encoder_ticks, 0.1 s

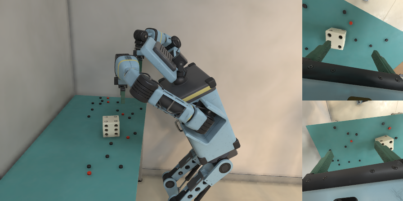R joints 38 131 28 114 -36 99 -140, 309 -325 365, 1 1 -100, 5 100 1, 110. L joints 150 9 -90 87 -59 96 -100, 432 -23 279, 0 0 -100, 0 100 0, 110. Torso joints 382. Base. Camera 477 1219 786, -15 -91 -39, -99 14 5
2483,3543,2363,3349,1641,3177,453,110,3758,2145,1026,3033,1376,3144,909,110,382,0,0,2048

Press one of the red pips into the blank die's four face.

2527,3505,2303,3361,1605,3179,462,110,3758,2144,1026,3032,1376,3145,909,110,382,0,0,2048
